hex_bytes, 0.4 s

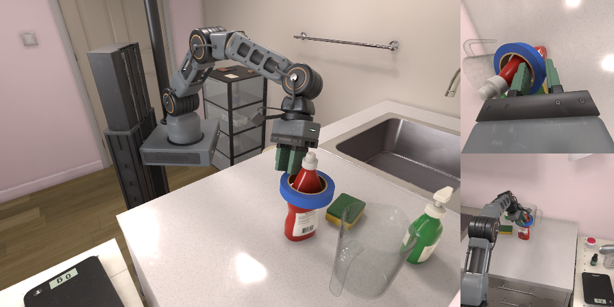R 121 332 490, -17 88 -45, -54 29 79, 29. Camera 498, -2 51 86, 100 3 0

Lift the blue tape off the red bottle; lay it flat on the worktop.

80480083B800800800B16
